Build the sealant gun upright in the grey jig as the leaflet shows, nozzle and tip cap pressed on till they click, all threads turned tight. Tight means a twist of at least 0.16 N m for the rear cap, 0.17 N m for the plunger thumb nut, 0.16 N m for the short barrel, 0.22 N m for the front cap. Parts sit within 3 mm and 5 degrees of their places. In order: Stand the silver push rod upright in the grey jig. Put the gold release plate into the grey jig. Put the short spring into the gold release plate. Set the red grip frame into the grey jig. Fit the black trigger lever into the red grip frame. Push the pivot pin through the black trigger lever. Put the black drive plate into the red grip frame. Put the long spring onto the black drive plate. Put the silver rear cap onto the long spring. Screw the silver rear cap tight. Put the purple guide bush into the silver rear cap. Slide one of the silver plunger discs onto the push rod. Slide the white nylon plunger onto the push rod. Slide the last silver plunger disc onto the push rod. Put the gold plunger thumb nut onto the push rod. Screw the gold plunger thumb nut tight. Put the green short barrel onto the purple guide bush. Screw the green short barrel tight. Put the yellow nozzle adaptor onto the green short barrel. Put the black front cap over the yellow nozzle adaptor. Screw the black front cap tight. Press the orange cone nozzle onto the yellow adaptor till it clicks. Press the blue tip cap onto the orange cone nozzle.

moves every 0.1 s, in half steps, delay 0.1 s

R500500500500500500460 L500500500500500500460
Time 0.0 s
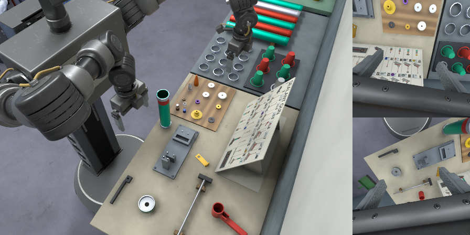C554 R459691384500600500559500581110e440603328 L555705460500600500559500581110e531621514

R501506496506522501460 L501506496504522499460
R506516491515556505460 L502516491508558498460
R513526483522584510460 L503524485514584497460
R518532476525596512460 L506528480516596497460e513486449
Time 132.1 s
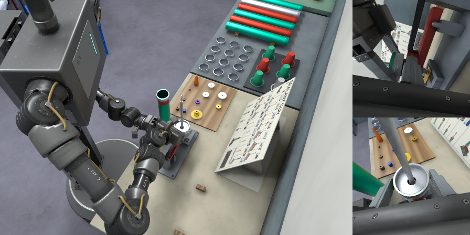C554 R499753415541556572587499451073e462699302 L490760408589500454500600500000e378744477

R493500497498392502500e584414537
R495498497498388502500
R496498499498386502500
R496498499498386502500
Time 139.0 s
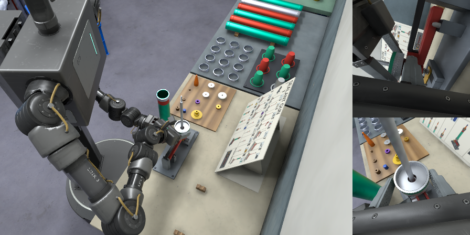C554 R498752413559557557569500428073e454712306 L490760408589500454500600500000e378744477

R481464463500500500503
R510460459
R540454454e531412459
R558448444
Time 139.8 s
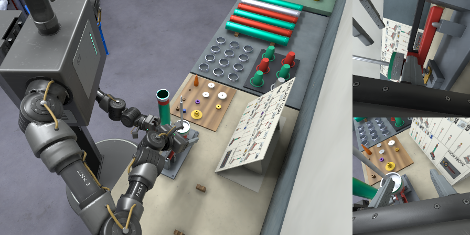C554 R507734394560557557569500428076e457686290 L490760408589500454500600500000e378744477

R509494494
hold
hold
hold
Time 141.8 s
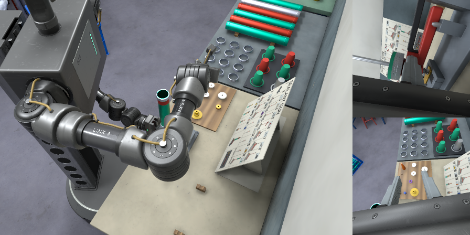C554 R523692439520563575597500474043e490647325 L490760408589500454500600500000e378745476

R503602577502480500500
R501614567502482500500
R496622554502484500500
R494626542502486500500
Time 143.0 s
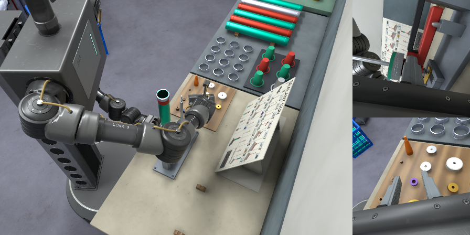C554 R519762463497560580600501504043e490692360 L490760408589500454500600500000e378745476

R498516500
hold
hold
hold
R500524512500498500500
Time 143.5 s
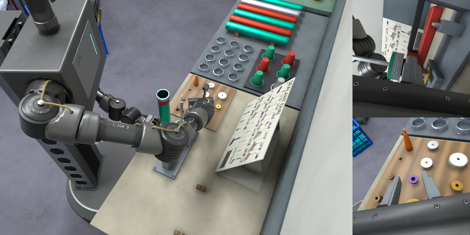C554 R519764463497560580600500504043e489694361 L490760408589500454500600500000e378745476

R501548524
R497558529
R499546525
R498528513
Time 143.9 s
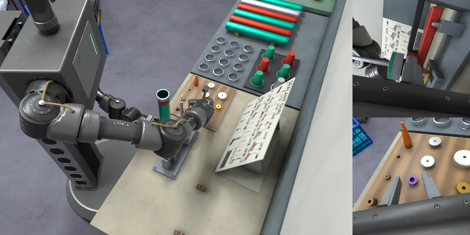C554 R519773468496560580600501505043e486699370 L490760408589500454500600500000e378745476

R499510504500500498500
hold
R500498500500500500466
hold
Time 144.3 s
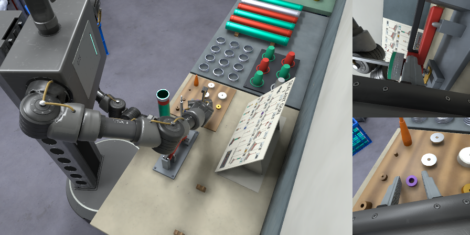C554 R519775469496560580600500505043e485700371 L490760408589500454500600500000e378745476

hold
hold
hold
hold
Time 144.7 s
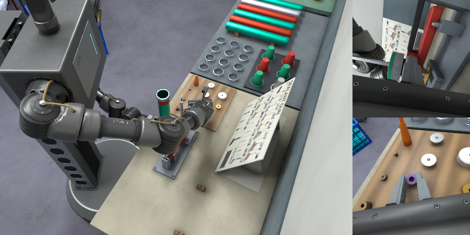C554 R519775469496560580600500505021e485700371 L490760408589500454500600500000e378745476

R500472500 L478500510
R498438498500498500500 L459496520502500498500
R496402491500494500500 L459474510505504493500
R491384483500490500500 L476448490510510488500
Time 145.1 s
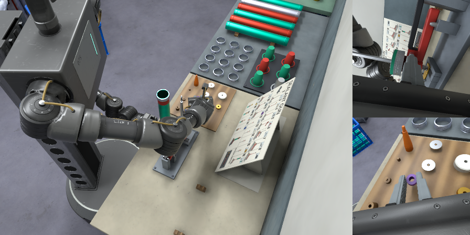C554 R519767469495560580600500506021e487697368 L485759410589500454501600501000e375744479

R489372476500488500500 L488414470517518481500
R486368472500486500500 L492388459522524475500
R485368466500486500500 L491374453523528471500
R483370463500486502500 L489372451525530469540
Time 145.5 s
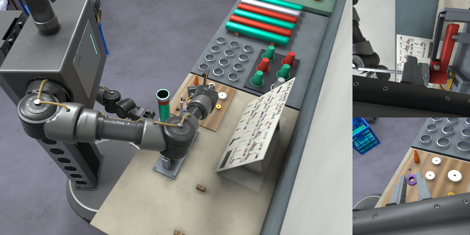C554 R516738463489561579599499514021e495677354 L482737402580493440518597514000e377745484

R480374457500484502500 L481374453530532464540
R478376451500484502500 L475374454535534459540
R475380442500482500500 L471382457538536454540
R471384434500482500500 L468392459540538452536
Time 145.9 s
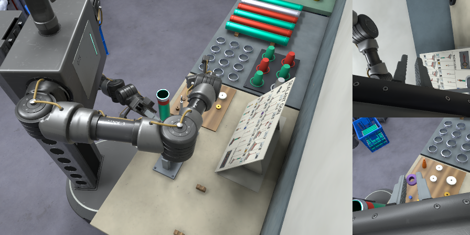C554 R512717454482560578597500523021e496664346 L478715394564491424544586526024e388748486

R467390425500480502500 L465406468542538445500
R466400417500478502500 L465424478548540440500
R465418411500476502500e473432436 L470446494548538442500
R462434408500476502500e469442435 L481464506546534444500
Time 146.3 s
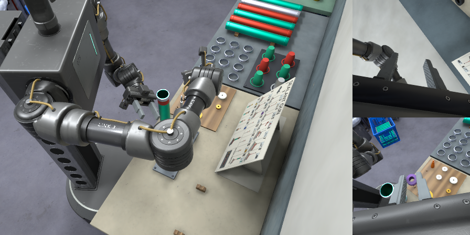C554 R506695439472560575593499536021e493649333 L471697388538498408579552532053e421749491

R462458410500476502500 L487480515544532445500e732380561
R463480415500478500500 L490490524548532442500e722344555
R470496430500482500500 L499502537549534440500e694316556
R480504451500486502500 L511516555553536439500e656306560
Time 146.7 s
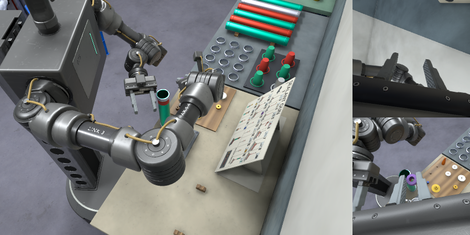C554 R498688420460560569586499551021e486639318 L468693393519520404598500519053e476719506

R489506474 L522532571555534438500e616302573
L532540583556532440500e579310581
L544546593554532443500e541340584
L552550602555532445500e513384577
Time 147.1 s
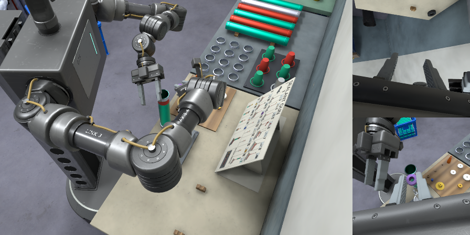C554 R497689416457560568584500554021e485639317 L474701409513549414589457489053e493683522

L559554607553530447500
L564554610551528449500
L569556613548526454500
L568554611545524459500
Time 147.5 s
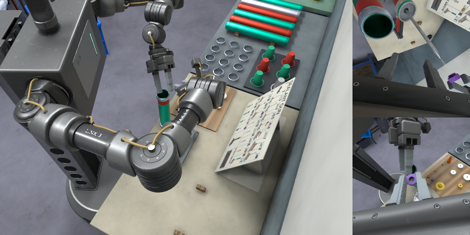C554 R497689416457560568584500554021e485639317 L485710428518569430568440457053e491673532

L568554611544522463500
L571552613544520465500e471478552
L570550611545518467500e475466550
L571548613543518467500e471466542
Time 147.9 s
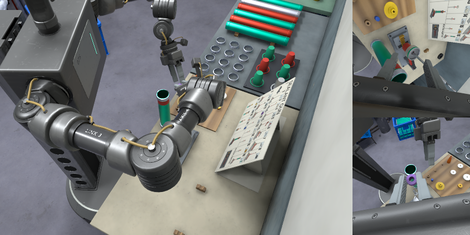C554 R497689416457560568584500554021e485639317 L499721451528582450544443430053e485669544

L568546611543518469500
L567546615541518472500
L567544615542516474500
L563546618544514475500
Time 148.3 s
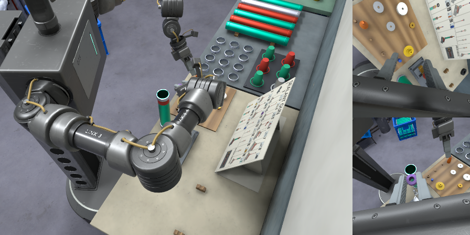C554 R497689416457560568584500553021e485640317 L512730474541587471523460411053e478666553

L559544617544514477500
L557542617544514477500
L550538611543514480500e465512531
L540530592535510483500e470512524
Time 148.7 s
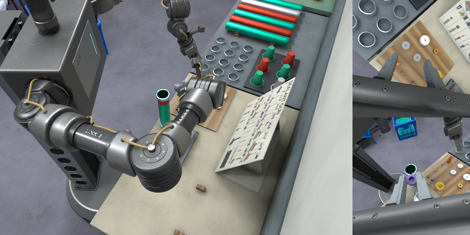C554 R497689416457560568584500553021e485640317 L525740501553585496508490401053e469670561

L526520560524506489500e480516514
L513510526511502494500
hold
L500498498
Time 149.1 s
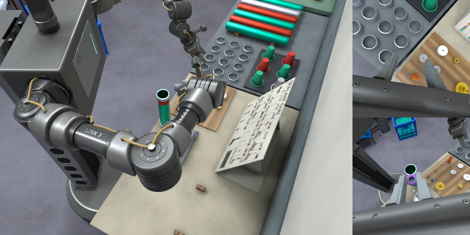C554 R497689416457560568584500554021e485639317 L529743509557582503505501400053e466672563

hold
R500500498
R502508489
R506516480498500498500
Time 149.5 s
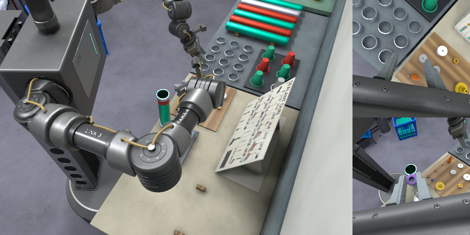C554 R497689416457560568584500554021e484640316 L529743509557582503505500400053e466672563

R506524480
R506532487
R503550493
R502562498
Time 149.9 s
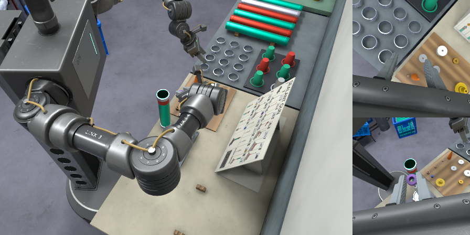C554 R498696413457561567584500554021e484642315 L529743509557582503505500400053e466672563

R500556500
R500540500500500500500
R500520500
hold
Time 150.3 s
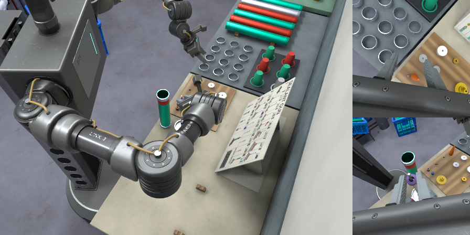C554 R498705413457561567584500554021e485647316 L529743509557582503505500400053e466672563

hold
hold
R500532500
R500566500
R500594500
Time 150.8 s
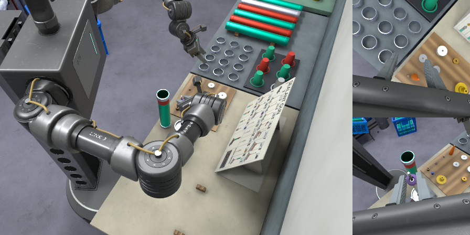C554 R498709413457561567584500554021e486650317 L529743509557582503505500400053e466672563

R502604500
R500612500
R500608500
R500598500
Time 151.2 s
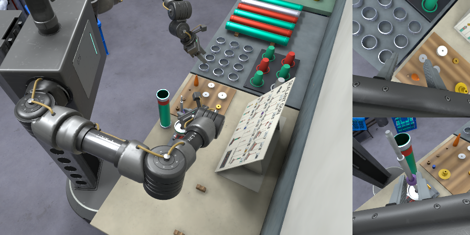C554 R499727413457560567584500554021e488659320 L529743509557582503505500400053e466672563

R500582500
R500558500 L500500500
R500536498
R500514500
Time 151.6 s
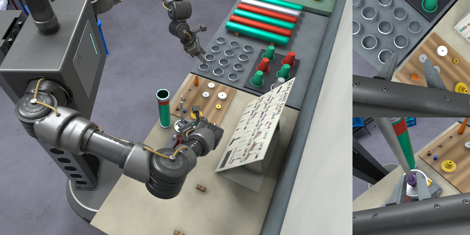C554 R499744413457560567584500554021e488669324 L529743509557582503505500400053e466672563

R500504500
hold
hold
R500506500
R500512502
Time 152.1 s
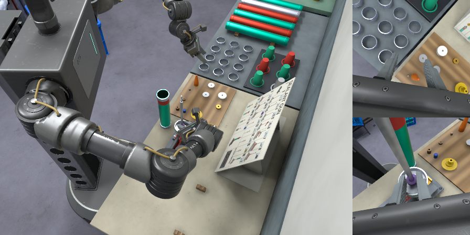C554 R499746413457561567584500554021e488670324 L529743509557582503505500400053e466672563

R500514502
R500512500500500500510
R500508500500500500506
hold
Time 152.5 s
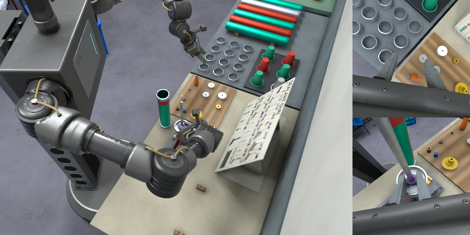C554 R499748413457560567584500554021e489672325 L529743509557582503505500400053e466672563

hold
R500498500
R498488502
R497480505
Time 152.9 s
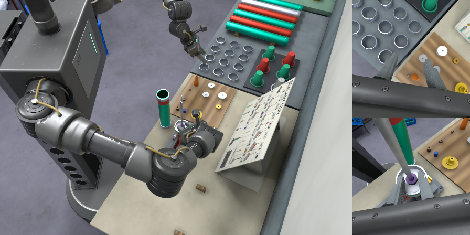C554 R499749413457561567584500554027e489672325 L529743509557582503505500400053e466672563

R497484505
hold
hold
R500498500500500500487
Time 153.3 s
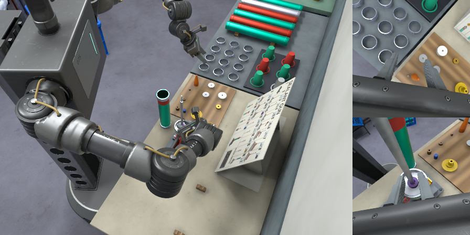C554 R498746414457561567584500554027e489671325 L529743509557582503505500400053e466672563

hold
hold
hold
R500502500
R500506500
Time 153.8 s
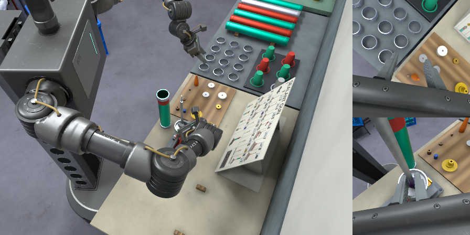C554 R498746414457561567584500554014e489671325 L529743509557582503505500400053e466672563

R500510500
R500512500
R500514500
R498518498
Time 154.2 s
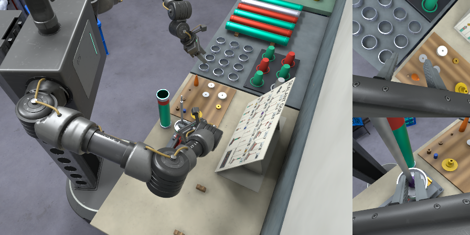C554 R498747414457561567584500554014e489671325 L529743509557582503505500400053e466672563

R498522498
hold
R500518498498500500500
hold
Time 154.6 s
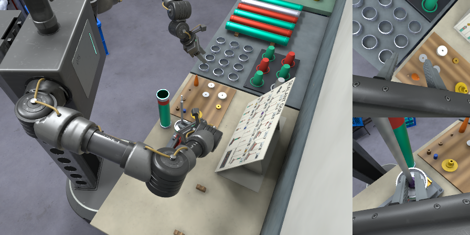C554 R498748414457560568584499554014e489672326 L528742509558582503505500400053e466672563

hold
R498506498496500501510
R497496496
R498494498
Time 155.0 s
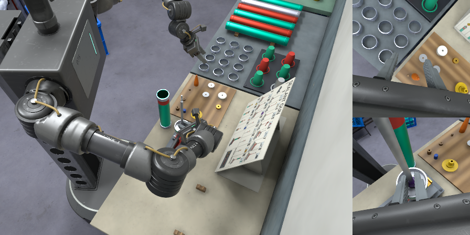C554 R498748414456559568584500554018e489672326 L528743509557582503505500400053e466673563

hold
hold
hold
hold
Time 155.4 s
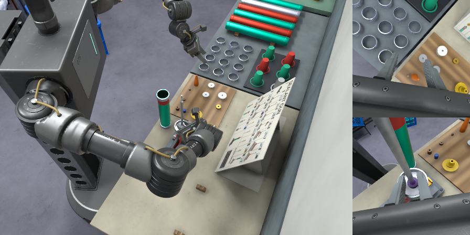C554 R498747414457560567584500554024e489672325 L529743509557582503505500400053e466672563

hold
hold
R500500500
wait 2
R513484481 L497512476
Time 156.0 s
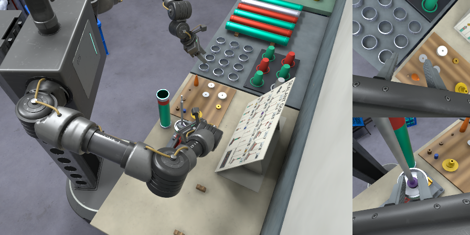C554 R498747414457560567584500554024e489672325 L529743509557582503505500400053e466672563

R521468459500500500540 L494526450
R520470435500502500540 L491536420
R507486421500500500540 L490540404
R499496421500500500535 L489550398
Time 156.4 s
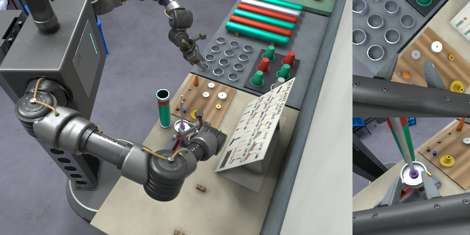C554 R501743403457560567584500554055e486666319 L527749495557582503505500400053e476678553

R497498431 L490558406
R496502460 L499558431
L504554456
L506542478
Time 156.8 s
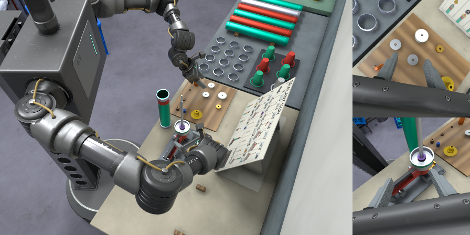C554 R501743393457560567584500554076e484665313 L527759481557582503505501400053e482686540

L504526489
hold
L499502496
hold
